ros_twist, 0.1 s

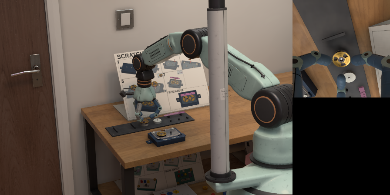R 604 244 35, 1 1 -100, 76 -65 0, 42, tips 0 -29 132, 25 14 133, -25 14 132. Camera -1219 729 879, 90 -24 -37, -27 -96 -2

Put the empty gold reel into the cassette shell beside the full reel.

twist: {linear: {x: 0.000, y: -0.001, z: -0.015}, angular: {x: 0.00, y: 0.00, z: 0.00}}
gripper: {position: 0.042}
thumb: {thumb_x: 0.000, thumb_y: 0.000, thumb_z: 0.000}
index: {index_x: 0.000, index_y: 0.000, index_z: 0.000}
middle: {middle_x: 0.000, middle_y: 0.000, middle_z: 0.000}
